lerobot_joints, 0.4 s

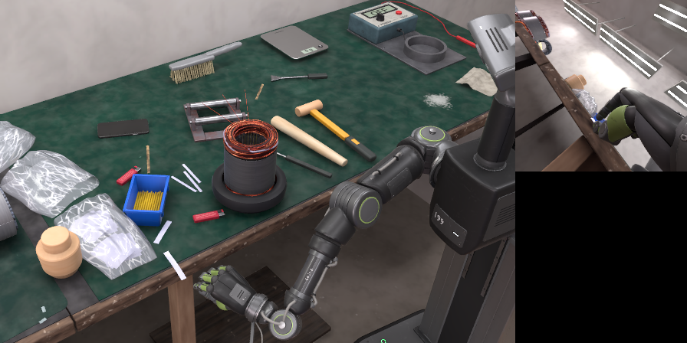R joints 87 -10 19 41 -126 -90 117, 660 -182 773, 34 -81 -48, 44 -31 84, 0, tips 17 40 110, 20 59 111, 7 50 70, -12 46 63, -26 44 57. Torso joints 624. Camera 1015 686 1877, -38 -68 -63, -88 47 3
{"j1.pos": 86.9, "j2.pos": -9.6, "j3.pos": 19.0, "j4.pos": 41.0, "j5.pos": -125.8, "j6.pos": -90.3, "j7.pos": 117.2, "grip.pos": 0, "thumb_x.pos": 17.0, "thumb_y.pos": 40.1, "thumb_z.pos": 110.2, "index_x.pos": 19.8, "index_y.pos": 58.9, "index_z.pos": 111.2, "middle_x.pos": 6.5, "middle_y.pos": 49.9, "middle_z.pos": 69.5, "ring_x.pos": -12.0, "ring_y.pos": 46.0, "ring_z.pos": 62.6, "little_x.pos": -26.0, "little_y.pos": 43.7, "little_z.pos": 57.1, "t1.pos": 624.1}

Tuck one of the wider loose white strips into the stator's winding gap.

{"j1.pos": 70.2, "j2.pos": -12.4, "j3.pos": 11.6, "j4.pos": 15.1, "j5.pos": -132.0, "j6.pos": -87.5, "j7.pos": 110.4, "grip.pos": 13, "thumb_x.pos": 16.0, "thumb_y.pos": 32.1, "thumb_z.pos": 113.2, "index_x.pos": 17.8, "index_y.pos": 68.9, "index_z.pos": 113.2, "middle_x.pos": 5.8, "middle_y.pos": 49.9, "middle_z.pos": 70.4, "ring_x.pos": -12.0, "ring_y.pos": 46.0, "ring_z.pos": 64.0, "little_x.pos": -25.9, "little_y.pos": 44.4, "little_z.pos": 57.7, "t1.pos": 624.0}
